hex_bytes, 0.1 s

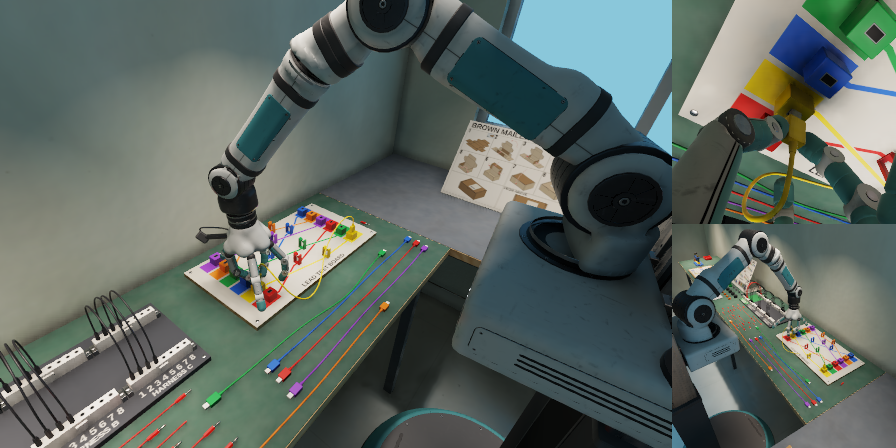R -148 544 607, 14 99 -2, 81 -10 58, 40, tips 0 -8 145, 112 -36 129, 8 17 148, -34 46 147, -111 -36 129. Base. Camera 1367, 4 54 84, 100 -7 0

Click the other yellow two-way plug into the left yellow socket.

803802808800800800D78800800800800800800800800800800800800800800800800800800
